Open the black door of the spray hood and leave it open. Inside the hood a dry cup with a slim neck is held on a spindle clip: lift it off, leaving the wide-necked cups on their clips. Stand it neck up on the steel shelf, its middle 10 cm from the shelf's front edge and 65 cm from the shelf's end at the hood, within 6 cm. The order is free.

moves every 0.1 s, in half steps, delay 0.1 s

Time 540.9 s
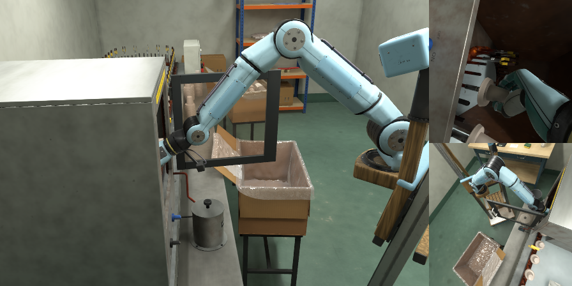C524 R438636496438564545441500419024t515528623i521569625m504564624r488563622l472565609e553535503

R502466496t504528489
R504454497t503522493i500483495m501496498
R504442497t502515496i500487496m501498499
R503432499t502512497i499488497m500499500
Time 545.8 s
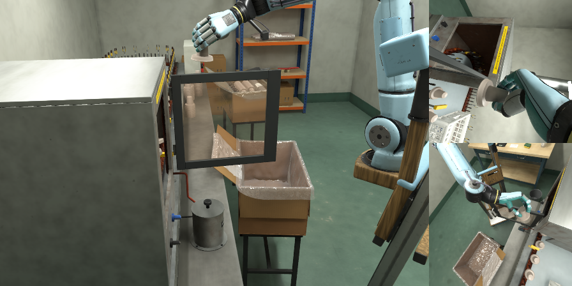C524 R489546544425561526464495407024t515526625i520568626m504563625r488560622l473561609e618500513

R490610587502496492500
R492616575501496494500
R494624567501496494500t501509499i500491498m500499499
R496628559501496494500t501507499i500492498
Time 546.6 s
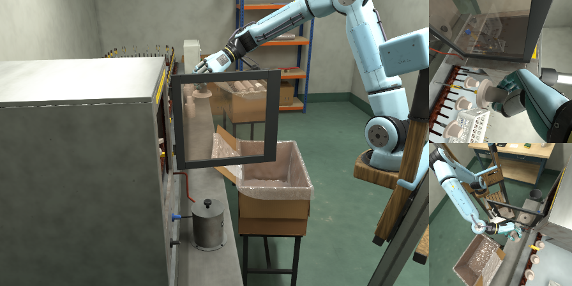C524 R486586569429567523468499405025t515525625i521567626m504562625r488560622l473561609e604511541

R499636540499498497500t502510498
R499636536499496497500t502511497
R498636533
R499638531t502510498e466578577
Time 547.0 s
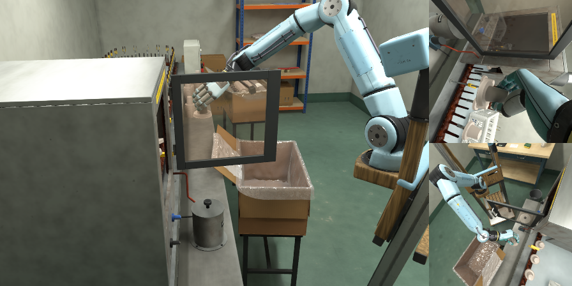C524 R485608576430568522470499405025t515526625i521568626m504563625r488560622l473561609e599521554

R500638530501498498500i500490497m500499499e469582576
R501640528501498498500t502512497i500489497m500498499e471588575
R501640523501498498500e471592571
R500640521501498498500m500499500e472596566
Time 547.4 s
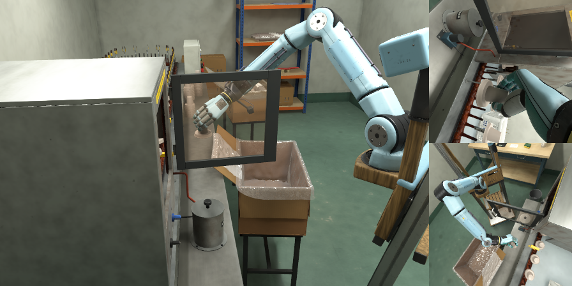C524 R485632582430569520471499404024t515526624i521567626m504562624r488560622l473561609e593534567

R501640519
R502640517500498500500t502513497i499489497
R503640515
R502640513e478612550
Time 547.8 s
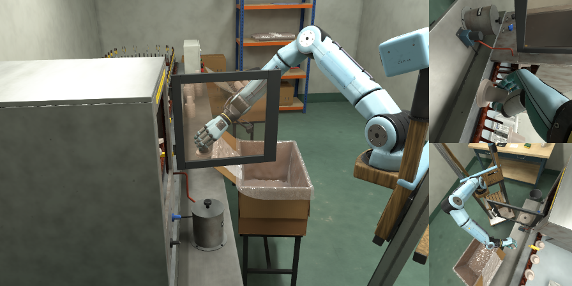C524 R485652585431569520472500404024t515526624i521567626m504562625r488560622l473561609e589550577

R502636508e481612544
R502626505502500501500e485606537
R502612501e487596529
R502594501e491582522
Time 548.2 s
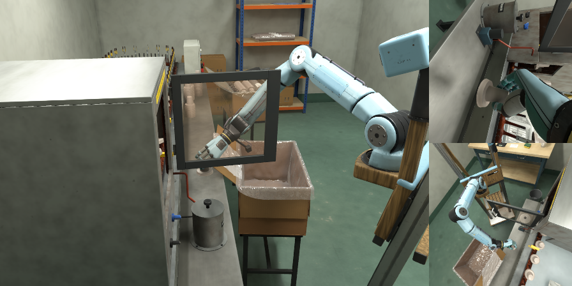C524 R485678587430569519473499404024t515526624i521567626m504562625r488560622l473561609e585568585

R503578499e490568515
R503562499e490556510
R502550496e495546509
R501540498
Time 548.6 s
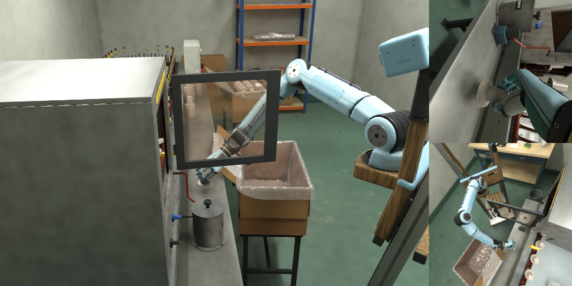C524 R485693588430569519473500404024t515526624i521567626m504562625r488560622l473561609e583581588

R501532498
R501518498t501512497
hold
hold
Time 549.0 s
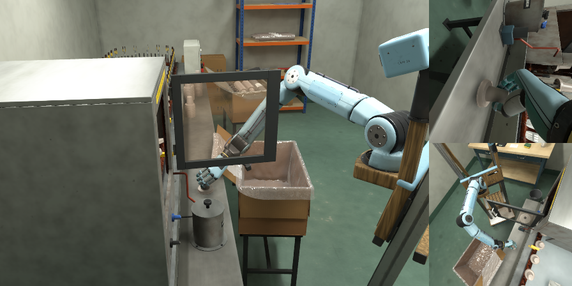C524 R485699588430569520473500404024t515526624i521567626m504562625r488560622l473561609e583586589

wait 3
R499498497
hold
hold
R501500498t501506499i500494499
Rt501500500i500500501m500499500
Rt500499500i500501500m500501500r500501500l500501500
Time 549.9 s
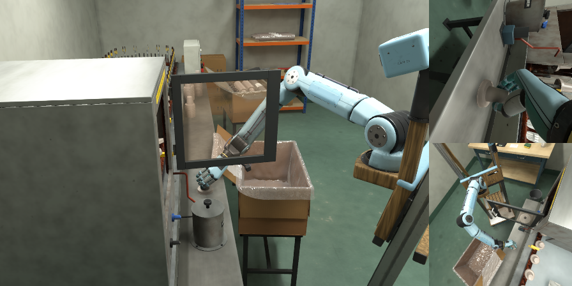C524 R485699587430569520473500404024t514526624i521567626m504562625r488560622l473561609e583586589

R500500500
Rt499500500i500501499m500502500r500502500l500502500
Rt500499500m500502500r500502500l500502500
Rt500495500i500505500m500506500r500506500l500505500
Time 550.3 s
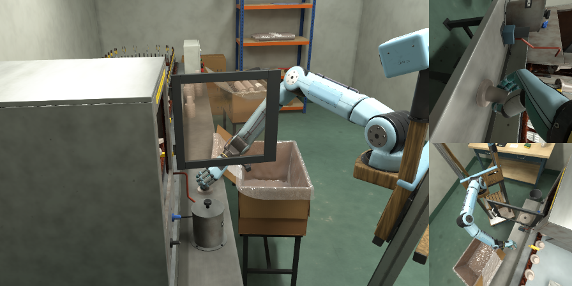C524 R485699588430569520473500404028t514524624i521569626m504563625r488561622l473562609e583587589

Rt501493500i500508500m500511501r500510500l500510500
Rt501491500i500509500m500513501r500516500l499517500
R502486496t501491500i500509500m500513501r500512500l500517500
R505468496t500490500i500509500m500512500r500513500l500515500
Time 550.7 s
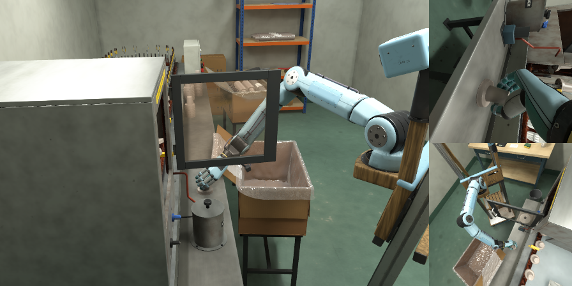C524 R485699588430569520473500404044t515517624i521577626m504574625r488572622l472574609e583587589

R509444496t500489500i500510500m500511500r500513500
R514424496t500490500i500509500m500510500r500513500l501506499
R517406493t500494500l500505498e525418491
R522390493e529402484
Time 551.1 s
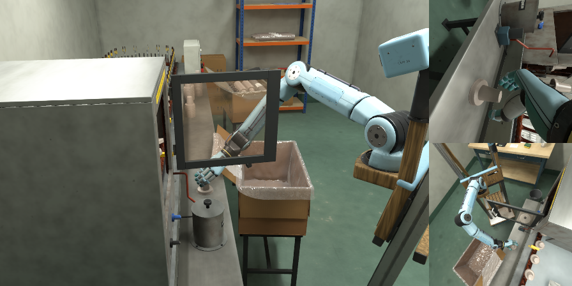C524 R486693587430569520473500404070t515504625i521589626m504589626r488589622l473589609e584580588

R524382493500498500500e530396477
R525382491e532398474
R523392492e530410473
R520406492e527422474
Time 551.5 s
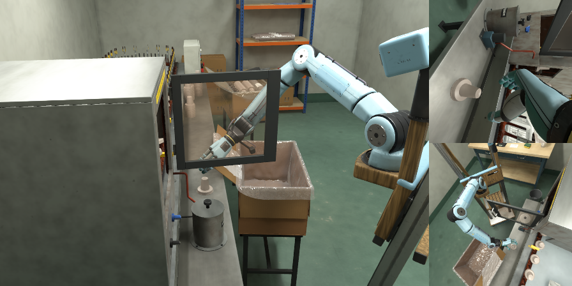C524 R489674586430569519473500404075t515502625i521592626m504592626r488592622l473590609e589564585

R513434493
R509462496
hold
hold
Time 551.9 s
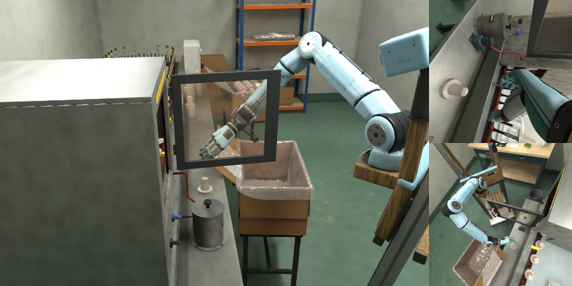C524 R492662585430569519473500404075t515502625i521592626m504592626r488592622l473590609e593554582

hold
hold
hold
hold
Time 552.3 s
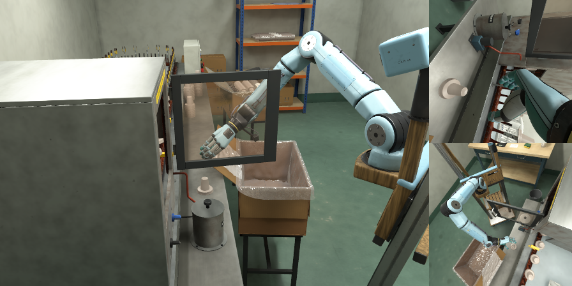C524 R492662585430569519473500404075t515502625i521592626m504592626r488592622l473590609e593553581

hold
hold
hold
hold
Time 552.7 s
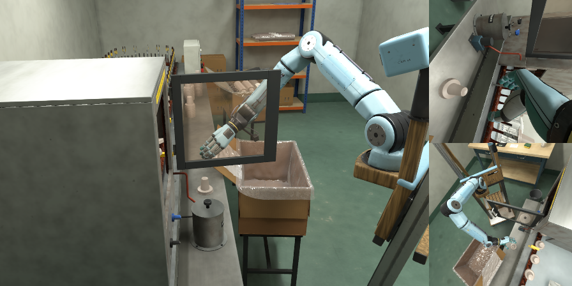C524 R492662585430569519473500404075t515502625i521592626m504592626r488592622l473590609e593553581

done
